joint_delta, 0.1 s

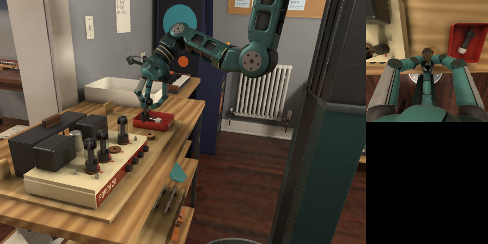R joints 24 -4 110 44 -87 101, 421 -57 951, 23 -1 -97, -54 -83 -12, 22, tips 0 -18 151, 17 10 152, -17 10 151. Torso joints 835. Base. Camera 162 743 1223, 16 -92 -37, -98 -19 5

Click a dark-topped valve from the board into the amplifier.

R459446578512572495498t500531480i462478468m537479470 B500500500
